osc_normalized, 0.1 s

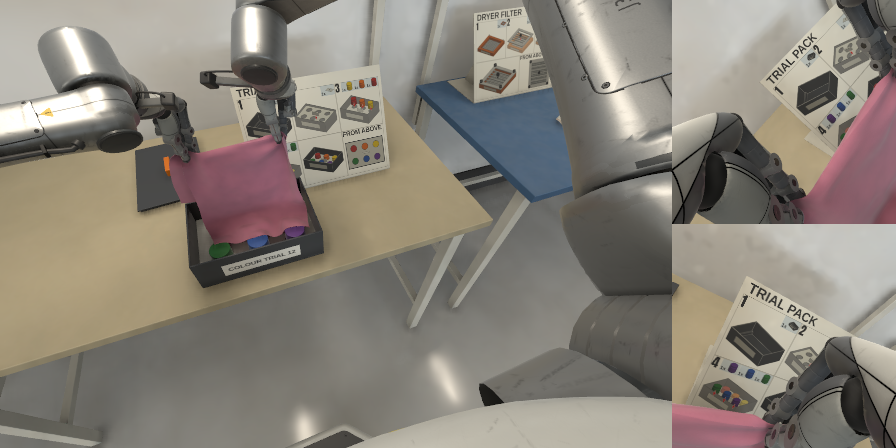R 703 -106 274, 0 0 -100, 94 -34 0, 0, tips 17 41 136, 27 54 136, 7 56 136, -11 46 60. L 704 80 275, -1 0 -100, -94 34 0, 0, tips 17 -39 135, 27 -53 136, 7 -53 136, -11 -47 60. Base. Head -20 50. Camera 129 -26 657, 60 -22 -77, -34 -94 0

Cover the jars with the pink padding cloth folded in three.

[0.055, -0.001, -0.059, 0.000, 0.000, 0.000, 1.00, 0.000, 0.000, 0.000, 0.000, 0.000, 0.000, 0.000, 0.000, 0.000, 0.000, 0.000, 0.000, 0.055, -0.001, -0.060, 0.000, 0.000, 0.000, 1.00, 0.000, 0.000, 0.000, 0.000, 0.000, 0.000, 0.000, 0.000, 0.000, 0.000, 0.000, 0.000, 0.000, 0.000, 0.000, 0.000, 0.000]
